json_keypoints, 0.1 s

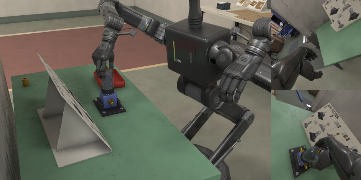R 498 -70 164, 1 -1 -100, 86 52 0, 53, tips 16 13 125, 23 81 126, 6 80 126, -10 41 57, -22 41 51. L 350 457 242, 0 0 -100, -100 0 0, 52, tips 15 -13 124, 21 -80 125, 4 -80 125, -12 -81 122, -28 -83 109. Base. Camera 1032 918 652, -51 -73 -45, -82 57 0
{"right": {"points": [497.6, -69.5, 284.2, 467.1, -88.9, 164.1, 529.7, -51.3, 164.3], "thumb": [16.2, 12.5, 124.6], "index": [23.2, 81.3, 125.7], "middle": [6.3, 79.8, 125.5], "ring": [-10.2, 41.5, 56.5], "little": [-22.1, 40.9, 51.2]}, "left": {"points": [350.8, 456.8, 361.8, 314.6, 456.7, 241.8, 386.4, 456.6, 241.7], "thumb": [14.9, -13.4, 124.2], "index": [21.0, -80.3, 125.4], "middle": [4.1, -80.2, 125.2], "ring": [-12.4, -81.2, 121.6], "little": [-27.5, -83.0, 109.3]}, "base": [0.0, 0.0, 0.000]}

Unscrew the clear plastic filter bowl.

{"right": {"points": [497.4, -68.2, 283.1, 458.1, -77.6, 163.1, 536.7, -58.7, 163.1], "thumb": [16.2, 6.5, 124.6], "index": [23.2, 86.3, 125.7], "middle": [6.3, 85.8, 125.5], "ring": [-10.2, 41.5, 58.5], "little": [-21.1, 40.9, 52.2]}, "left": {"points": [350.5, 457.2, 361.7, 314.2, 457.2, 241.8, 386.4, 457.2, 241.7], "thumb": [15.4, -13.0, 124.2], "index": [20.9, -80.5, 125.4], "middle": [4.1, -79.8, 125.4], "ring": [-12.4, -80.4, 121.6]}}
